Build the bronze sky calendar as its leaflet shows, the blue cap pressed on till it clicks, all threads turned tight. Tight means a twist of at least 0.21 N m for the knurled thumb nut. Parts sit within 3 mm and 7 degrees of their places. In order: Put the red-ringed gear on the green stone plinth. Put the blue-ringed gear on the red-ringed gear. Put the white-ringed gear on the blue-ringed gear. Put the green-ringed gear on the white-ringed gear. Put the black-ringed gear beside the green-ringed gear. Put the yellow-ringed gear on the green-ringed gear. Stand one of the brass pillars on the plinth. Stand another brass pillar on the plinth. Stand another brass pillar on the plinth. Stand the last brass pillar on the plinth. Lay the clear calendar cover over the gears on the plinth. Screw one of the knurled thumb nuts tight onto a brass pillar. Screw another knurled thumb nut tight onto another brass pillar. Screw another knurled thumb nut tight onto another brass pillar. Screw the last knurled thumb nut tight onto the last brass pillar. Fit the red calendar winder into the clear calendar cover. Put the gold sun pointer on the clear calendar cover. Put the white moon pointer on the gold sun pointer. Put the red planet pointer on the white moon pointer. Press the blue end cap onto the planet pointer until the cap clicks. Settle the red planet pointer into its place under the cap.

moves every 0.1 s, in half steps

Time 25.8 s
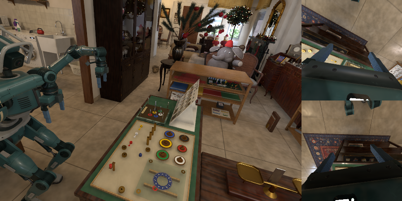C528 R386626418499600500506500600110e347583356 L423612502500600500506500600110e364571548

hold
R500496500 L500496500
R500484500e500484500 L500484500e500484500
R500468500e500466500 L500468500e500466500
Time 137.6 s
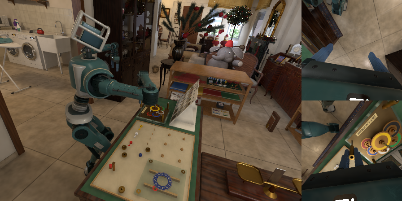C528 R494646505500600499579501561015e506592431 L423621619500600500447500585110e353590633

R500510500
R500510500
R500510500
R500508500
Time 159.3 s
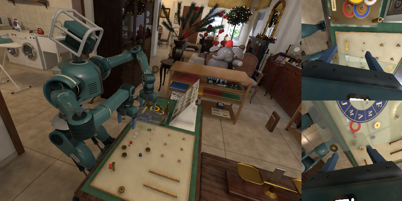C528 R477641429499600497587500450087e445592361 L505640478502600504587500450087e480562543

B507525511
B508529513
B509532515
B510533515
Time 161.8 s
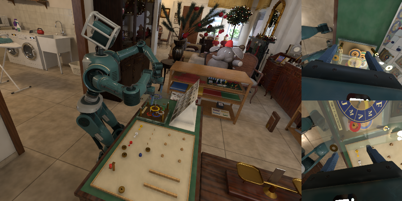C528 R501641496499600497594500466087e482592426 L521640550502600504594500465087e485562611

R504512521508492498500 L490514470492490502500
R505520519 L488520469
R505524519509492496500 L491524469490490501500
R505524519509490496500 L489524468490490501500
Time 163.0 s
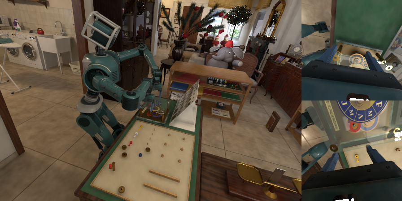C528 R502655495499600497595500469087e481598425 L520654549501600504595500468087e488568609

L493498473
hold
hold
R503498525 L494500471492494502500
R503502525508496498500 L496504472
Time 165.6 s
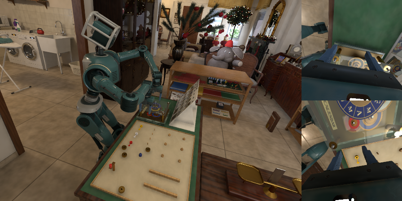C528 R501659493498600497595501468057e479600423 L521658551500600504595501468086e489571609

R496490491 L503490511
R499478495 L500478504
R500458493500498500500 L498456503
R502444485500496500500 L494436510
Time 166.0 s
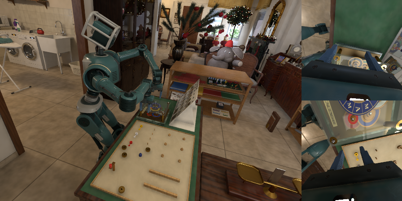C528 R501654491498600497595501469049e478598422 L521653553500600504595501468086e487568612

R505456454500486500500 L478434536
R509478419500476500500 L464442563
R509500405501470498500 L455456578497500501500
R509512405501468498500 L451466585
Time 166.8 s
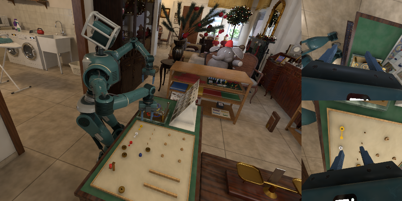C528 R505652457500600499599501511049e451596405 L503634584501600502595500468086e463560645

R509518424500466500500 L449478588499500502500e411512572
R507518423500466500500 L450478586e413542573
R508518421500464500500 L449476588e411562570
R511520417501464498500 L450476589499500502500
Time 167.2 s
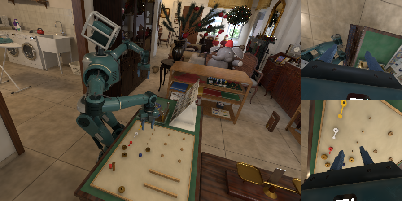C528 R507657440499600500593501537049e442595402 L491629603501600501595500468086e443568661

R510526410500466500500 L450476589
R510530410500468500500 L450476586
R508536425500474500500 L456480576
R504540444498482499500 L463484564
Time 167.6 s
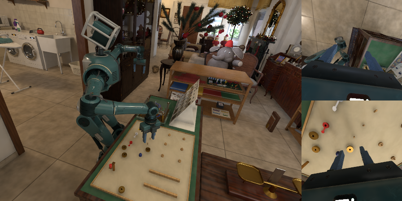C528 R509663421499600501582500557049e438595401 L481623622501600499595499468086e423584669

R502534471498490499500 L476488546
R503522490 L486494527
R503514499 L494496513
R500508500 L498498508
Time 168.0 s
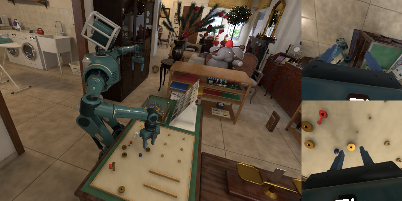C528 R509669417500600500579500561049e438596401 L477622628500600500595500468086e418589670

L498500503500500500500
hold
L500500500
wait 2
R499506502
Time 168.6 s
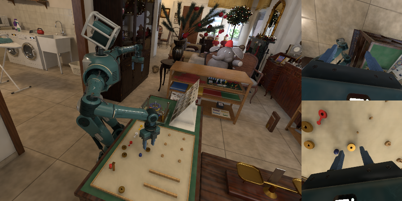C528 R509669417500600500579500561049e438596401 L477621629500600500595500468086e417590670

R499516502
R499528502
R496534502
R499528502
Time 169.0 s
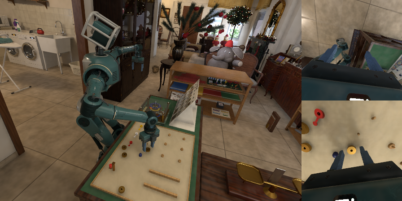C528 R509675418500600500579500561049e439597402 L477621629500600500595500468086e417590670

R500518500
R500510500
hold
hold
hold
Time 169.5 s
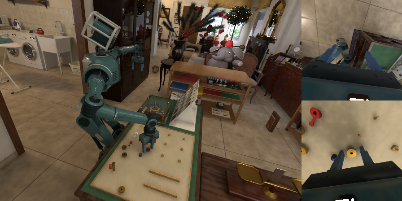C528 R509677418500600500579500561049e440597402 L477621629500600500595500468086e417590670

R500498500500500500460
R500498500500500500460
R500500500500500500460
R500500500500500500466
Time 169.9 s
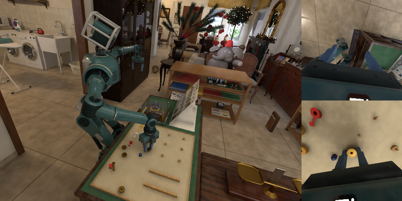C528 R509677418500600500579500561028e440597402 L477621629500600500595500468086e417590670

hold
hold
R500494500
R500484500
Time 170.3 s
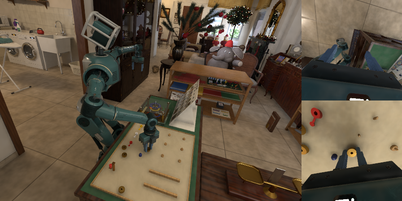C528 R509676418500600500579500561027e440597402 L477621629500600500595500468086e417590670

R501466503500496500500
R503444511500492500500
R508432529500486500500
R517430553500478500500
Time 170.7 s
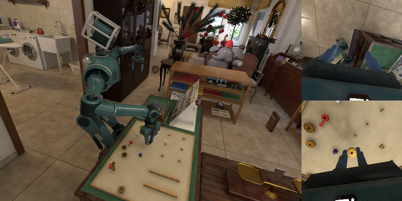C528 R510664422500600500574500567027e438596401 L477621629500600500595500468086e417590670

R527442575500472500500e542496507
R533460588500468500500e560498513
R534476594500466500500e566502519
R533484593500464500500e568502523
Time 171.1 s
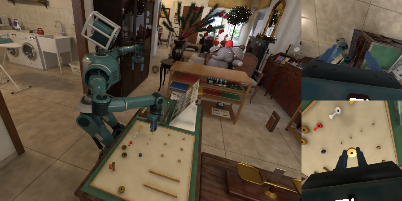C528 R517656442500600500555500583027e450595404 L477622629500600500595500468086e417590670

R532488590500464500500
R531490584502464501500
R531490584502464501500
R528490580500466500500
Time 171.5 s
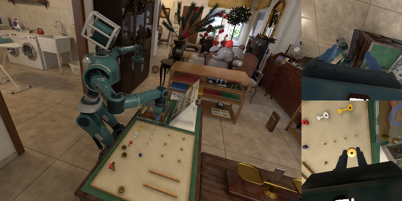C528 R524653461499600500530500595027e465596412 L477621629500600500595500468086e417590670

R528490580501464498500
R528490580501464498500
R528490580500464500500
R529490579500464500500
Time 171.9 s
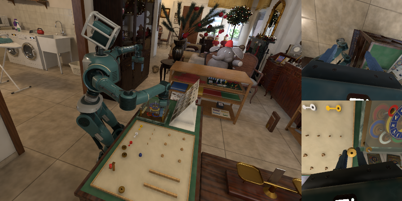C528 R530651479499600500502500600027e478596422 L477621629500600500595500468086e417590670

R529490579500464500500
R528490580500464500500e553492563
R528490585501466498500e549486565
R531490587501466498500e546490570
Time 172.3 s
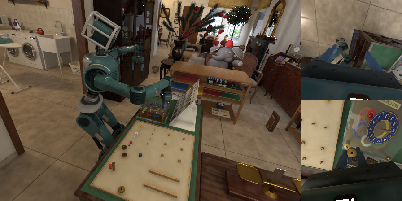C528 R536649497499600500475500597027e489595436 L477622629500600500595500468086e417590670

R534488591500464500500e546494582
R534488594500464500500e542496589
R534490598501466498500
R535494601501470498500
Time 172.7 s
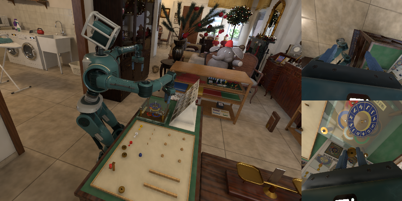C528 R544647518499600500451500587027e499594455 L477621629500600500595500468086e417590670

R534500591501474498500
R528512578501480498500
R520520552501488498500
R510522522500494500500
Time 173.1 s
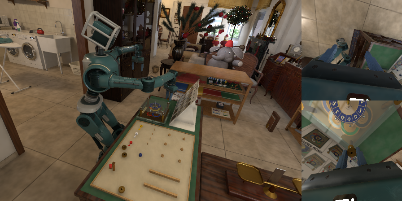C528 R549650533499600500439500580027e502595474 L477622629500600500595500468086e417590670

R502518504
R501512498
hold
R500502500
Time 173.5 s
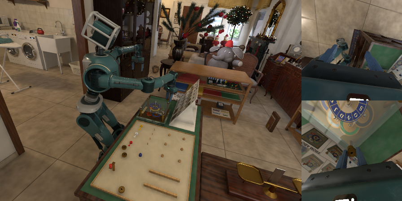C528 R549652533499600500439499579027e502596475 L477621629500600500595500468086e417590670

hold
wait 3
R501500498
R501502494499500497500
R501506494
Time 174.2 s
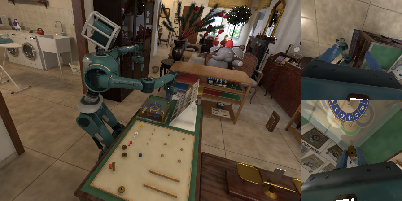C528 R549652532500600500439500579027e502596474 L477621629500600500595500468086e417590670

R502510497501500498500
R501510498
R500508500
R500508500
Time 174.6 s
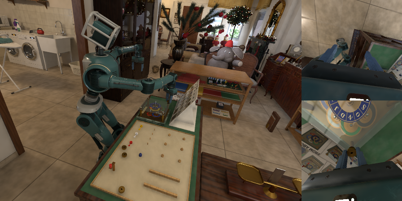C528 R549654532500600500439500579027e502597474 L477621629500600500595500468086e417590670

R500510500
R500508500
hold
hold
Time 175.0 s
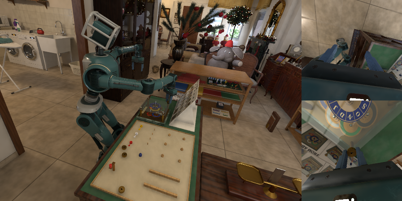C528 R549656532500600500439500579027e502598474 L477621629500600500595500468086e417590670

R500502500500522500500
R500502500500558500500
R500502500502584501500
R500504500502592501500
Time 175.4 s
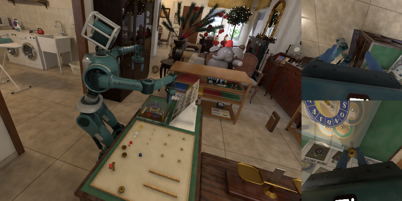C528 R549656532501600500482500598027e502598474 L477621629500600500595500468086e417590670

R501504498502594501500
R501504498502594501500
R501502498502594501500
R501504498503594502500
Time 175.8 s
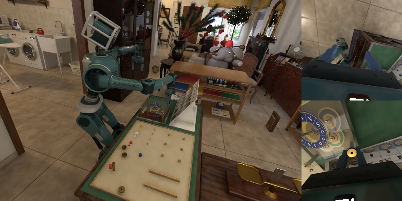C528 R549656532501600500550500586027e502598474 L477622629500600500595500468086e417590670

R501504498503594502500
R501502498502594501500
R499504497502594501500
R499504497502594501500
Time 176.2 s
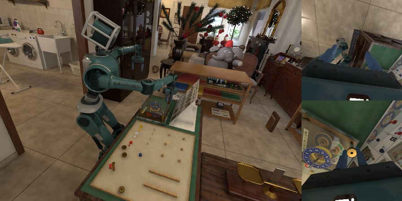C528 R549656533501600501595499532027e502599474 L477622629500600500595500468086e417590670

R499502497502594501500
R499502497501592503500
R499504497501592503500
R499504497499594502500
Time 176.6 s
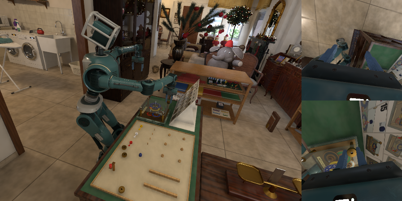C528 R550656533501600500593499463027e502599474 L477621629500600500595500468086e417590670

R498502496501594503500
R498502496501594503500
R498504496501592503500
R498504496501592503500
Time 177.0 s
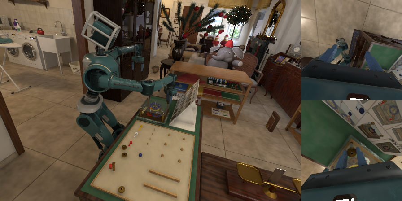C528 R550656532502600500546499411027e502600474 L477621629500600500595500468086e417590670

R498504496501594503500
R497504498502594504500
R497504498502592504500
R497504498502594504500
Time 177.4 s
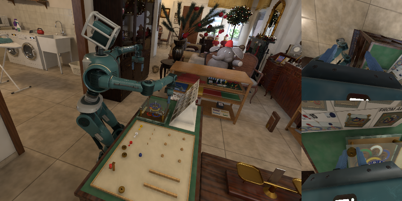C528 R550656532501600500477500403027e502600474 L477621629500600500595500468086e417590670

R497504498501594503500
R498504499501594503500
R498504499502594501500
R498502499502592501500
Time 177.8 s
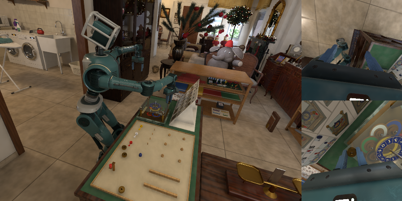C528 R550656532501600499419501442027e501601474 L477621629500600500595500468086e417590670

R498504499502594501500
R498504499502594501500
R498502499503592502500
R498502499503592502500
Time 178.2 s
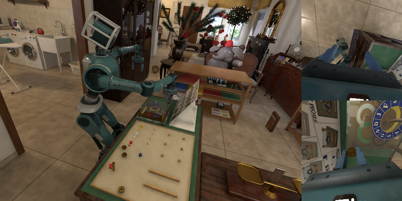C528 R549656532501600500400501509027e501602474 L477621629500600500595500468086e417590670

R500502500501578503500
R500502500501542503500
hold
R500502500500502500500
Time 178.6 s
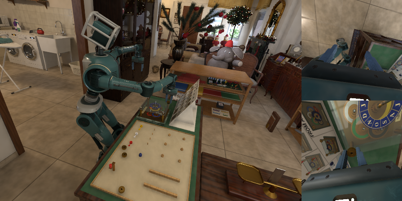C528 R549656532501600500407501536027e501602474 L477621629500600500595500468086e417590670

hold
hold
R500502500500500500510
R500502500500500500509
R500502500
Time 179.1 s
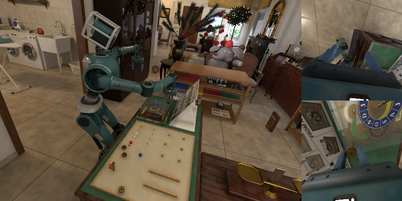C528 R549656532501600500407501537037e501602474 L477621629500600500595500468086e417590670

hold
R500500500500482500500
R500500500500438500500
R500500500498404499500
